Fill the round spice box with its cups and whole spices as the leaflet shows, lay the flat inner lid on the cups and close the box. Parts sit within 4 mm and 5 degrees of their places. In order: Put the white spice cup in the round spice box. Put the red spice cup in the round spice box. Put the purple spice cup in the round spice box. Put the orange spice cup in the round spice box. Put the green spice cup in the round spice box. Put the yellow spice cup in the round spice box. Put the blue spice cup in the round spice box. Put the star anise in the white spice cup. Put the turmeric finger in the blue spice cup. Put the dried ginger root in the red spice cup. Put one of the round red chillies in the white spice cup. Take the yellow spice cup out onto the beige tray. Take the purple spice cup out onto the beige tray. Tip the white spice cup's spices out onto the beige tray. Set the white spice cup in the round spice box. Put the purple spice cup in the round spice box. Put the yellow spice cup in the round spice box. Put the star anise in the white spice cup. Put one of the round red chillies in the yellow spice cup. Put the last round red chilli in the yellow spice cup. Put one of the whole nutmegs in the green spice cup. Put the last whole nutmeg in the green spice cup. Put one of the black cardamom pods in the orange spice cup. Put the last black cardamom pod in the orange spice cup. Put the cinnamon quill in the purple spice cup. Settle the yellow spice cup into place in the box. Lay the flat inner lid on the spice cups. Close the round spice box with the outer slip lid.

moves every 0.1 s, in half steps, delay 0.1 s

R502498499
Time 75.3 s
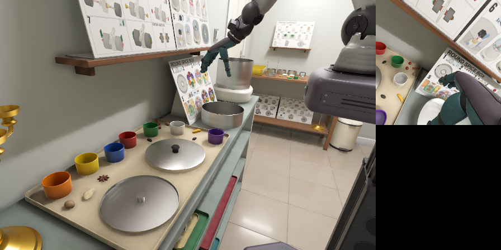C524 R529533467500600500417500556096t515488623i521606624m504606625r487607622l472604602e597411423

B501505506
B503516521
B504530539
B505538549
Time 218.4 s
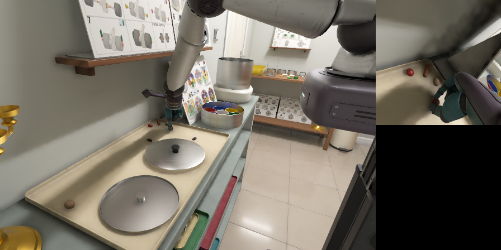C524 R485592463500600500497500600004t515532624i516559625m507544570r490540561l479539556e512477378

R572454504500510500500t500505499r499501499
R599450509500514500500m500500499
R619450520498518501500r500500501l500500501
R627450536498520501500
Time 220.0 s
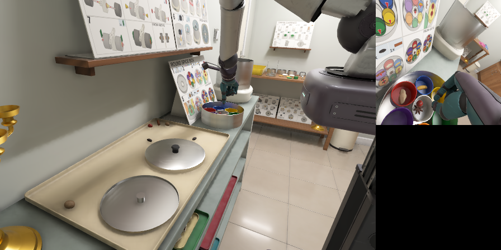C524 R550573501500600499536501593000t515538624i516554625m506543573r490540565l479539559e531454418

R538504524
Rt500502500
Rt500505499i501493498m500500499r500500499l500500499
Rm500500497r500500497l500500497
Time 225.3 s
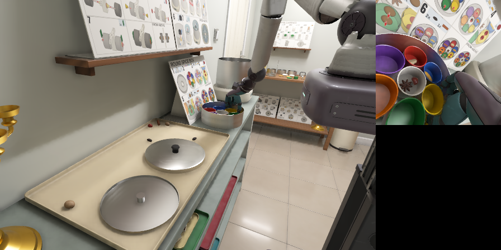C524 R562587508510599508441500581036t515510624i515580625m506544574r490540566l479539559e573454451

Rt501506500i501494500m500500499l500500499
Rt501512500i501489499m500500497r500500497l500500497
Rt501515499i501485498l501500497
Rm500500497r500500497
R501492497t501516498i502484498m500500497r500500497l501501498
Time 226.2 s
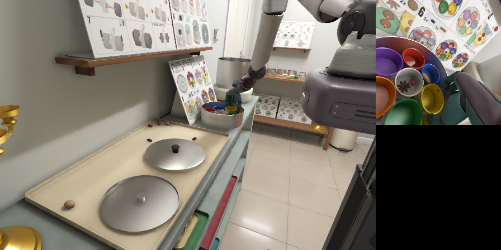C524 R562584508510599508441500581034t515513624i515579625m506544568r490540560l479540555e574452450

R490418489m500500497r500501498l500501498
R471426471499500498500
R439444445m500500497r500501498l500501498
R413464421
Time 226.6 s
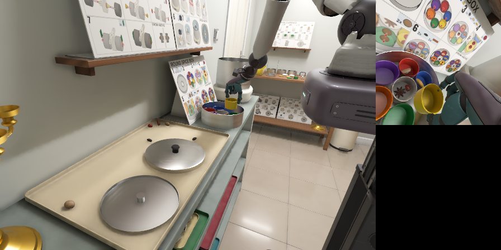C524 R559572506511599508441500581034t515513624i515579625m507544565r490540558l479541552e576442445

R395478407500502500500
R391484403m500501499r499502499l500501499
R391488403
R393492402
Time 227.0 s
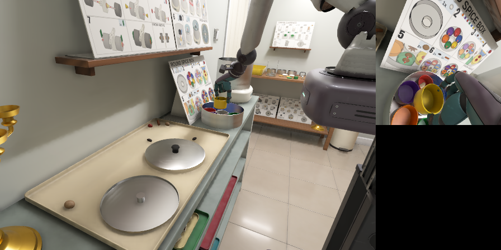C524 R542568492511599508441500581034t515513624i515579625m507544563r490542556l478542551e560436433

R391498403
R391506403
R393518402e395530383
R396532405500502500500e399544382
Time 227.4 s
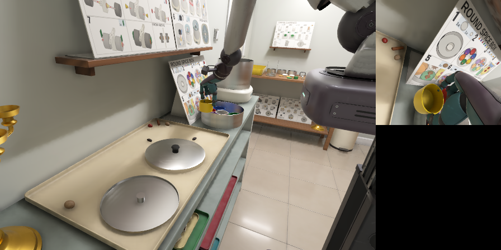C524 R524568476511599508442500581034t515513624i515579625m507545563r490542556l478542551e544436417

R399544406e404558384
R406554411
R413560417
R429560432
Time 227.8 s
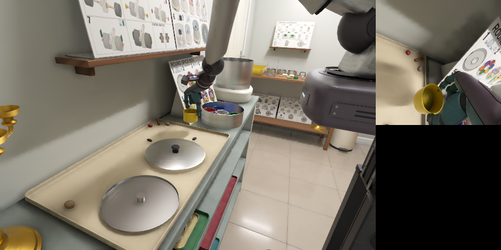C524 R507575461511599507442500582034t515513624i515579625m507545563r490542556l478542551e528444398

R447554447
R470544468
R485538483
R495528494
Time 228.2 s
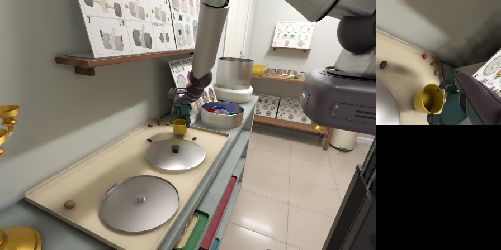C524 R498584453511599508443500582034t515513624i515579625m507545563r490542556l478542551e519455387

hold
R502506499
hold
hold
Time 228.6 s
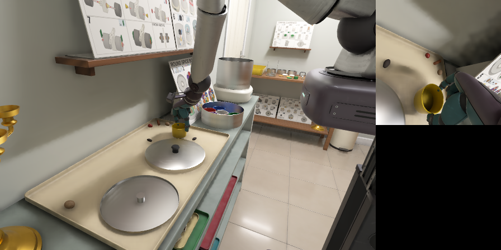C524 R498587452511599508442500582034t515513624i515579625m507545563r490542556l478542551e518458386

hold
hold
R503498503
hold
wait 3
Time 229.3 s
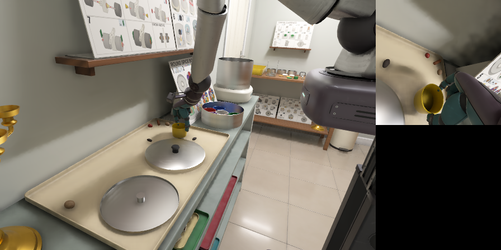C524 R498587453511599508442500582034t515513624i515579625m507545563r490542556l478542551e518458386

R503500501t500507499i500492499
Rt499500500i500499500
Rt500498500i500502500
Rt500497500i500504500
Rt500493500i500509500m500499503r500499502l500499501
Rm500499507r501497503l501497503
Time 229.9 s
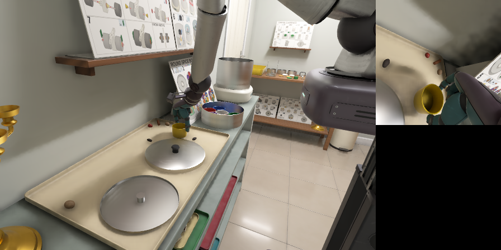C524 R498587453511599508442500582038t515510624i515581625m507545563r490542556l478542551e518458386

Rt500496500m500498507r500498506l500499504
Ri500501500m500499507r500499504l501498504
R506490504m499500505r500500503l501499506
R510472508r500500502
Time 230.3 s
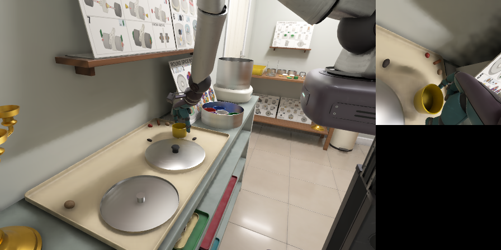C524 R498587453511599508442500582046t515504624i515589625m507543570r490540561l478540555e518458386

R528460522497500503500m500501502r500500502
R555460543493500510500r500500502
R579464565491502513500r500500502
R592470581488500517500r500500502
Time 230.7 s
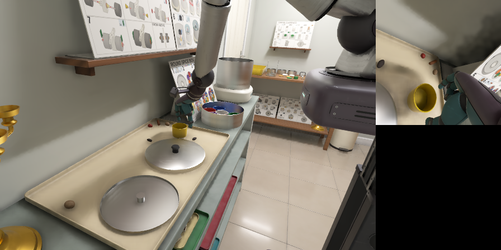C524 R501582455509599507442500582047t515504624i515589625m506544574r490540564l479539559e521452392

R596468588486500517500
R593466591485500520500
R590466595485500520500
R585466597486500522500
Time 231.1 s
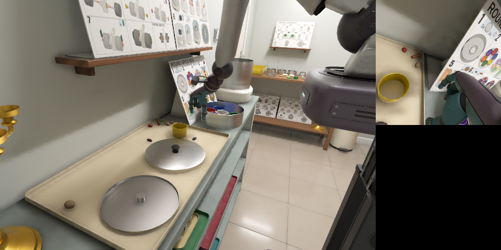C524 R516578468500600500443500582047t515504624i515589625m507544574r490540565l479539559e539443419

R576470593487500519500e674486618
R563474579488500517500e657496591
R544480557492500512500e618502560
R526488532e571504533
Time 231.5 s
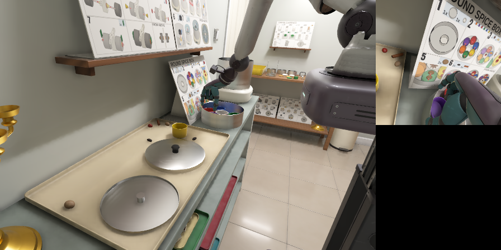C524 R528573483489599492443500582047t515504624i515589625m507544574r490540565l479539559e566440439

Re531504514
hold
hold
hold
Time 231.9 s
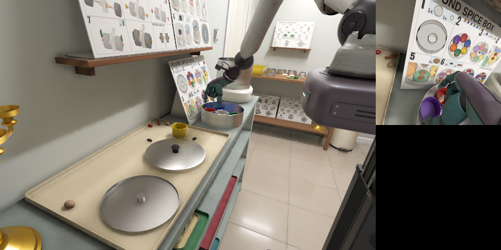C524 R531571487486599490443500582047t515504624i515589625m507544574r490540565l479539559e575440443

hold
hold
R500498496
hold
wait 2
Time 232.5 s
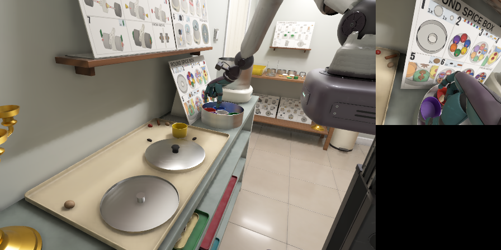C524 R531571487486599490443500582047t515504624i515589625m507544574r490540565l479539559e575440443

hold
R501518497503502497500t500503500i500497500
R499536498504504494500t501508500i501492500m500500498r500501499l500501499
R499552498504504494500t500503500i500497500m499500500r500500501l500501500
R500556500t500499500i500502500m500500501r500500501l500500501
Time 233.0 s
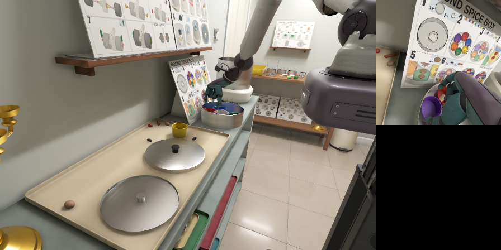C524 R531574487488599491443500582043t515507624i515586625m507544574r490540565l479539559e571441443

R502554499
R504548498m500500501
R501538497
R501530497502500499500
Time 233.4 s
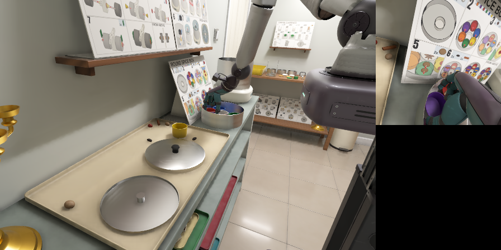C524 R531583487489599492444500583044t515507624i515587625m506544574r490540566l479539560e565448445

R501518497
R502510499
R502502499
hold
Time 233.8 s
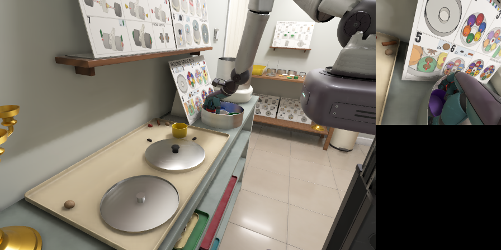C524 R531587487489599493444500583044t515506624i515587625m506544574r490540566l479539560e563452445

hold
Rt500506500i500494500
Rt500502500i500498500
Rt500507500i500493500m500500498r500500498l500500498
Rt500504500i500495500m501500500r500501500l500500499
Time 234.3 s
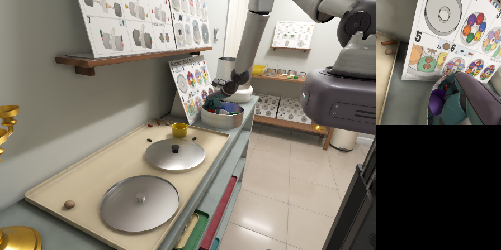C524 R531587487489599493444500583039t515510624i515584625m506544574r490540566l479539560e562452446

Rm500500501r500501500
Rm500500501r500500501
Rt501508499i501492499m500500498r500500498l500500499
Rt501514499i501486499m500500497r500500497l501500497
R501496497m500500497
R501488497t501516498i501484498m500500497r500500497l501501497
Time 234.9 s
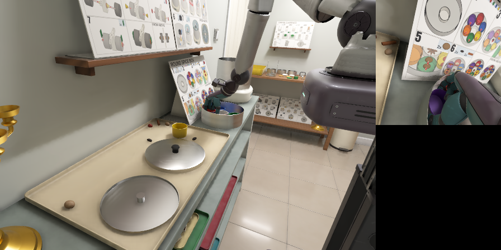C524 R531587487489599493444500583036t515512624i515581625m506544573r490541564l479539558e562452446

R501476497m500500497r500500497l501501498
R502456499m500500497l501501498
R502440499m500500497r500500497l500500498
R502428499
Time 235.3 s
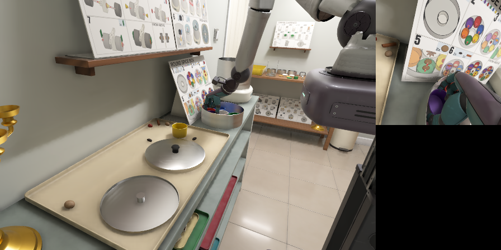C524 R531584487489599493444500583035t515512624i515580625m506544569r490541561l479540555e564449445

R501422493m500500497r500501497l500500498
R501422469500496500500
R501428440500492500500m500500497r499501498l500501498
R498450406500488500500
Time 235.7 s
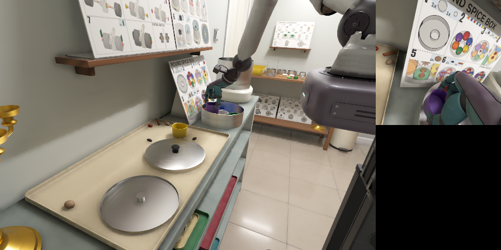C524 R531572486489599493444500583035t515512624i515580625m506544566r491541558l479540552e568439440

R498478382500484500500
R498510373498482501500m500501498r500501499l500501499
R498532373498480501500e440508470
R498550377498478501500e429530484
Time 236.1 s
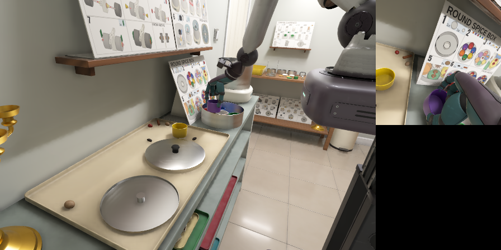C524 R530567469490599492438500578035t515512624i515580625m506544564r490542557l478541551e566432431

R500562381500478500500e424546493
R502564391500478500500
R504564403500480500500
R504554428500484500500
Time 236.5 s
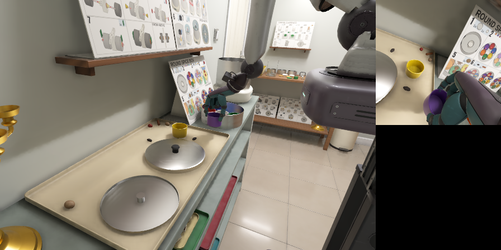C524 R529576450491599491429500570036t515512624i515580625m506545562r490542556l478542551e554438430

R502546453500490500500
R503538474
R503532488
hold
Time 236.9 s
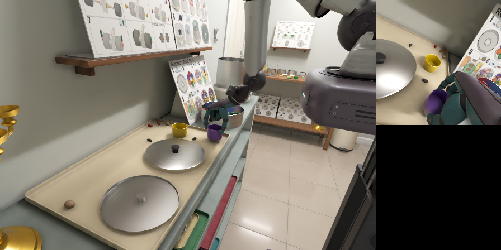C524 R530584440492599490424500565036t515512624i515580625m506545562r490542556l478542551e547447431

hold
Rt500515498r500501499
R502500499
hold
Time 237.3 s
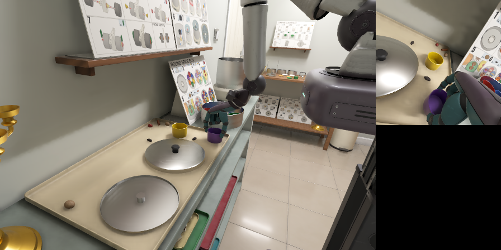C524 R530587440492599490424500565036t515512624i515580625m506545562r490542556l478542551e546449432

hold
hold
hold
R501500502
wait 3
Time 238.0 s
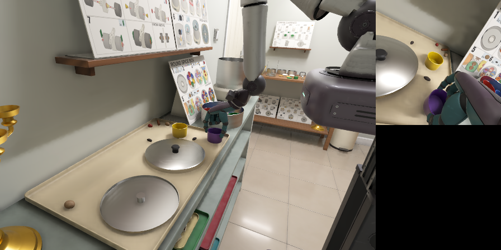C524 R530587440492599490424500565036t515512624i515580625m506545562r490543556l478542550e546450432

Rt500512499i501489499
Rt500504500i500496500
Rt500499500i500501500
Rt500497500i500503500
Rt500495500i500505500
Rt500492500i500508500m500499505r500498504l501498502
Rt500495500i500506500m500499506r500499503l500498505
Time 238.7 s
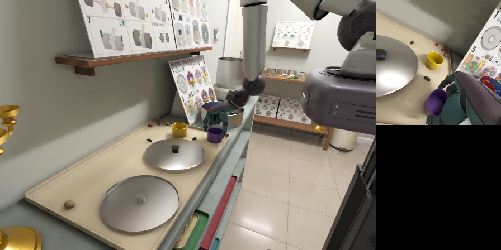C524 R530587440492599490424500565042t514508624i515585625m506545562r490543556l478542550e546450433

Rm500501507r500498507l500499504
R502496499500498500500m500500506r500499504l500499506
R503482503504494498500m500500505
R506466508506488495500m500499504r500500502l501499504
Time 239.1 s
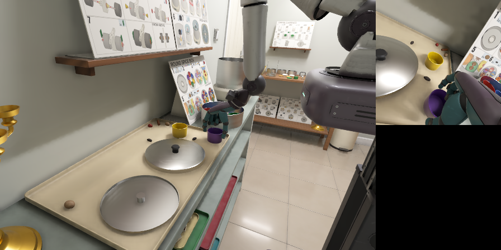C524 R530587440492599490423500564048t514504624i515589625m506544571r490541562l478539556e546450433

R509460520512478492500r500500502
R513464527515468489500r500500502
R516472534519462489500t501501500r500500502
R516478539521460488500r500500502
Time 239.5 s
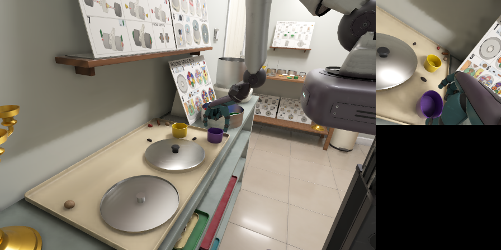C524 R531581443497600496416500554048t514504624i515589625m506544574r490540564l479539559e548444430

R517482541524460489500
R518484543524460491500
R518486544524458491500
R520486548523458494500
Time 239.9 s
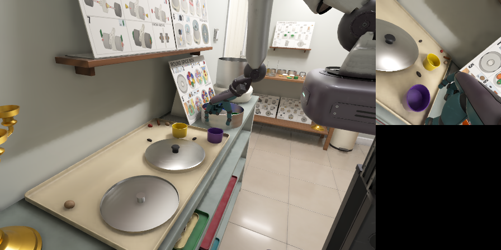C524 R534578451503600509406500533047t515504624i515589625m506544574r490540566l479539559e550441429

R520488552524458495500
R522488556525460497500
R521490561525460497500
R523490564526460499500
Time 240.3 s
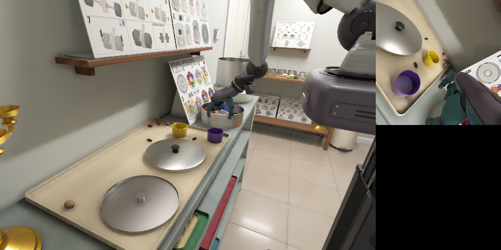C524 R537576460502597524401500510047t515504624i515589625m506544574r490540566l479539559e552440430

R523490569525458502500
R523492569525458502500
R523492573526458503500
R523492573525460506500
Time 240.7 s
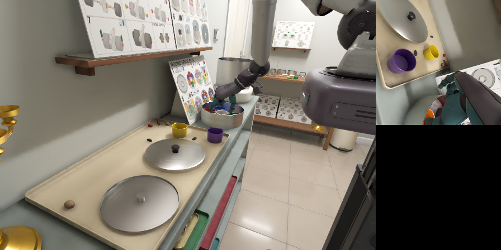C524 R540575472495593537401500486047t515504624i515589625m506544574r490540566l479539559e555443434

R524490575525460506500
R524490575524460509500
R525490577524458509500
R524492575523460511500
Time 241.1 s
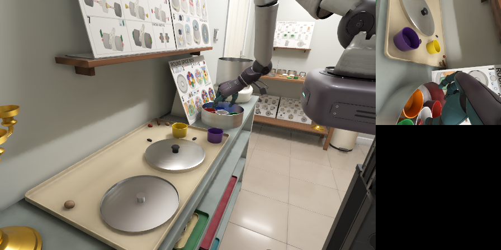C524 R543573485482586547407500464047t515504624i515589625m506544574r490540566l479539559e558447440

R522492567520464510500
R518494553515472508500
R511494533510482507500
hold
